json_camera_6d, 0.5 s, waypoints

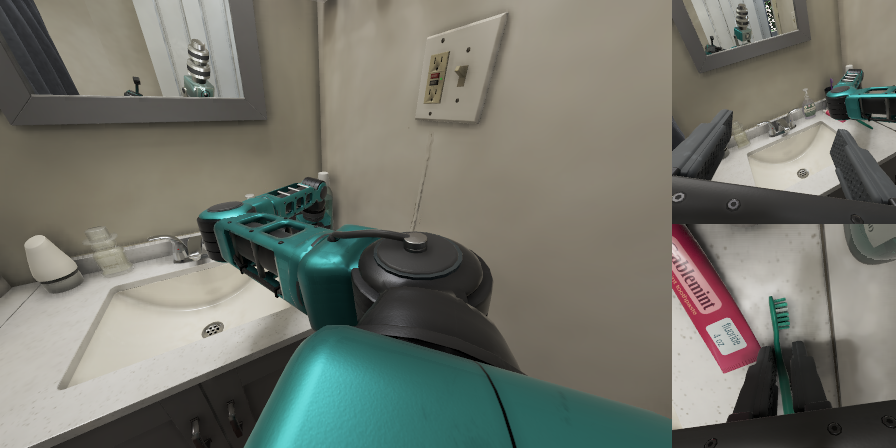R -74 77 737, -6 82 57, 89 -21 41, 18. L -282 36 8, -10 -40 91, 91 33 25, 94. Camera 1245, 0 -89 -46
{"right": {"position": [-0.074, 0.077, 0.737], "rotation": [-0.454, -0.528, 0.718, 0.889, -0.214, 0.405], "gripper": 0.018}, "left": {"position": [-0.282, 0.036, 0.008], "rotation": [0.400, -0.855, -0.329, 0.911, 0.332, 0.246], "gripper": 0.094}}

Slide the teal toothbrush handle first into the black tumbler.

{"right": {"position": [-0.075, 0.077, 0.737], "rotation": [-0.455, -0.529, 0.717, 0.889, -0.214, 0.406], "gripper": 0.000}, "left": {"position": [-0.282, 0.036, 0.008], "rotation": [0.400, -0.855, -0.329, 0.911, 0.332, 0.246], "gripper": 0.094}}
